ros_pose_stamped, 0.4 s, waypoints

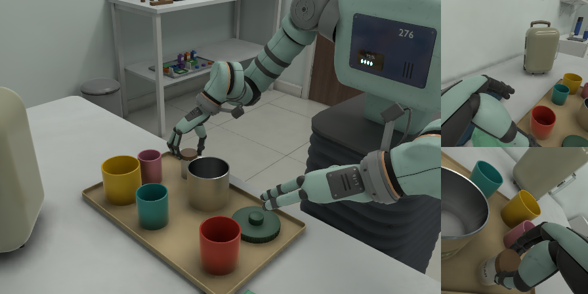R 457 -267 71, 0 0 -100, 94 -34 0, 35, tips 13 14 104, 16 61 105, 3 62 105. L 563 136 227, -24 -67 -70, -94 34 0, 81, tips 13 10 103, 18 -89 104, 3 -90 105. Base. Camera 974 423 573, -58 -65 -49, -75 66 3
right_pose: {position: {x: 0.4570, y: -0.2672, z: 0.0712}, orientation: {x: 0.819, y: 0.574, z: -0.002, w: 0.002}}
right_gripper: {position: 0.0352}
right_thumb: {thumb_x: 0.0133, thumb_y: 0.0139, thumb_z: 0.1043}
right_index: {index_x: 0.0160, index_y: 0.0611, index_z: 0.1052}
right_middle: {middle_x: 0.0031, middle_y: 0.0623, middle_z: 0.1048}
left_pose: {position: {x: 0.5630, y: 0.1363, z: 0.2271}, orientation: {x: 0.531, y: -0.755, z: 0.219, w: 0.316}}
left_gripper: {position: 0.0806}
left_thumb: {thumb_x: 0.0127, thumb_y: 0.0103, thumb_z: 0.1033}
left_index: {index_x: 0.0178, index_y: -0.0890, index_z: 0.1043}
left_middle: {middle_x: 0.0035, middle_y: -0.0895, middle_z: 0.1053}
base: {forward: 0.0000, left: 0.0000, turn_left: 0.000}

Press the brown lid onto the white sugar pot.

right_pose: {position: {x: 0.4571, y: -0.2680, z: 0.0727}, orientation: {x: 0.819, y: 0.574, z: -0.002, w: 0.000}}
right_gripper: {position: 0.0407}
right_thumb: {thumb_x: 0.0132, thumb_y: 0.0109, thumb_z: 0.1043}
right_index: {index_x: 0.0148, index_y: 0.0646, index_z: 0.1052}
right_middle: {middle_x: 0.0029, middle_y: 0.0647, middle_z: 0.1048}
left_pose: {position: {x: 0.5640, y: 0.1354, z: 0.2269}, orientation: {x: 0.531, y: -0.755, z: 0.219, w: 0.316}}
base: {forward: 0.0002, left: 0.0001, turn_left: 0.000}
